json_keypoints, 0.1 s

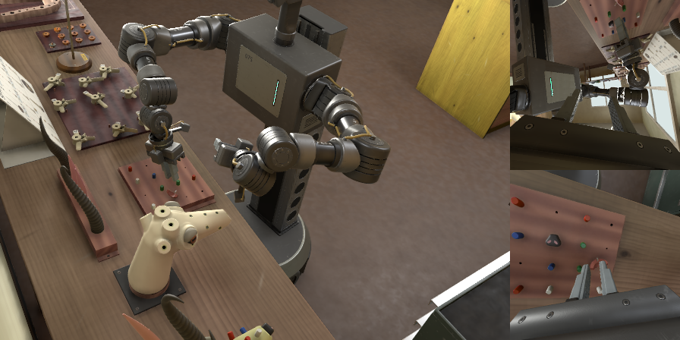R 514 44 94, -12 23 -97, -22 94 25, 18. L 483 238 338, -40 -82 -40, 77 -54 33, 51. Base. Camera 1166 901 1162, -56 -46 -68, -72 68 13
{"right": {"points": [528.3, 16.0, 210.1, 518.6, 25.9, 89.4, 510.2, 61.7, 99.0]}, "left": {"points": [531.8, 336.9, 385.9, 510.9, 218.8, 350.0, 455.8, 257.3, 326.3]}, "base": [0.0, 0.0, 0.000]}

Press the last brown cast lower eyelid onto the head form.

{"right": {"points": [533.9, 30.9, 196.2, 516.4, 34.8, 76.0, 511.0, 71.5, 84.0]}, "left": {"points": [531.8, 336.3, 386.1, 511.1, 218.2, 350.1, 456.0, 256.6, 326.4]}}
